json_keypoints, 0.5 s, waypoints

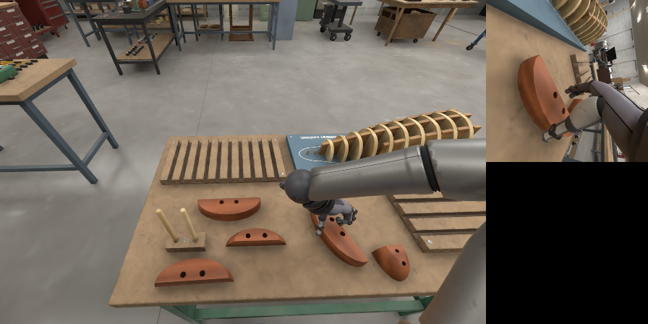R 363 -251 50, -30 -17 -94, 32 -95 7, 79, tips 13 -7 104, 20 84 105, 6 85 105, -8 34 55. Base. Camera 131 -4 542, 69 -2 -72, -3 -100 0
{"arm": {"points": [398.7, -230.4, 163.0, 347.0, -204.4, 46.9, 378.4, -297.5, 53.9], "thumb": [12.6, -6.5, 104.5], "index": [20.0, 84.5, 105.0], "middle": [5.6, 84.7, 104.9], "ring": [-8.2, 34.0, 55.4]}, "base": [0.0, 0.0, 0.000]}

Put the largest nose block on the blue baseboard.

{"arm": {"points": [399.0, -230.5, 135.3, 347.4, -204.6, 19.2, 378.6, -297.5, 26.1], "thumb": [12.7, -6.4, 104.0], "index": [19.9, 84.6, 104.7], "middle": [5.5, 84.9, 104.9], "ring": [-8.2, 34.0, 54.9]}}
